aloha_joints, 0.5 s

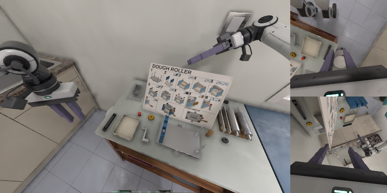R joints 94 41 -84 43 146 -93 132, 593 -222 319, 0 86 -51, -83 28 48, 78. L joints 118 67 -112 123 -79 87 65, 371 290 176, 0 0 -100, -20 98 0, 34. Torso joints 363. Base. Head 0 46. Camera 151 0 533, 70 0 -72, 0 -100 0
[2.057, 1.169, -1.960, 2.141, -1.382, 1.523, 1.133, 0.27, 1.647, 0.723, -1.468, 0.749, 2.540, -1.622, 2.302, 0.61, 0.363, 0.000, 0.000, 0.000, -0.001, 0.800]

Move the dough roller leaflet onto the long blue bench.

[2.058, 1.169, -1.960, 2.141, -1.380, 1.524, 1.133, 0.27, 1.590, 0.693, -1.373, 0.744, 2.474, -1.603, 2.340, 0.61, 0.363, 0.000, 0.000, 0.000, -0.003, 0.800]
